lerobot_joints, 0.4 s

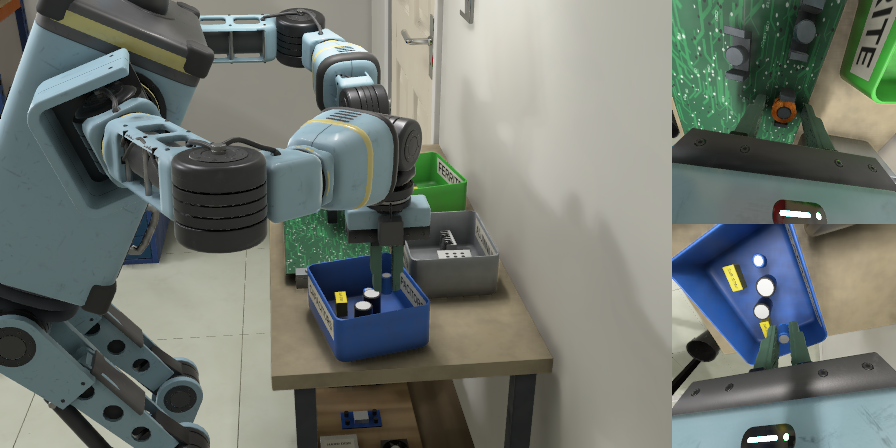R joints 136 76 -113 123 -88 84 -36, 404 -369 72, -1 0 -100, 99 -13 -1, 15. L joints 116 4 -99 89 89 -80 -13, 451 -57 19, 0 0 -100, 99 -15 0, 48. Torso joints 399. Base. Camera 129 -1362 660, 18 88 -44, 98 -21 -2
{"right_j1.pos": 136.1, "right_j2.pos": 75.6, "right_j3.pos": -112.7, "right_j4.pos": 122.7, "right_j5.pos": -88.4, "right_j6.pos": 84.0, "right_j7.pos": -36.3, "right_grip.pos": 14, "left_j1.pos": 116.3, "left_j2.pos": 3.6, "left_j3.pos": -99.4, "left_j4.pos": 89.3, "left_j5.pos": 88.9, "left_j6.pos": -80.4, "left_j7.pos": -12.6, "left_grip.pos": 44, "t1.pos": 398.9, "forward.pos": 0.0, "left.pos": 0.0, "turn_left.pos": 0.0}

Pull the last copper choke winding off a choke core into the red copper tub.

{"right_j1.pos": 128.3, "right_j2.pos": 75.9, "right_j3.pos": -115.3, "right_j4.pos": 120.1, "right_j5.pos": -95.2, "right_j6.pos": 76.4, "right_j7.pos": -38.2, "right_grip.pos": 0, "left_j1.pos": 116.2, "left_j2.pos": 3.8, "left_j3.pos": -99.4, "left_j4.pos": 89.5, "left_j5.pos": 88.7, "left_j6.pos": -80.3, "left_j7.pos": -12.5, "left_grip.pos": 0, "t1.pos": 398.9, "forward.pos": 0.0, "left.pos": 0.0, "turn_left.pos": 0.0}
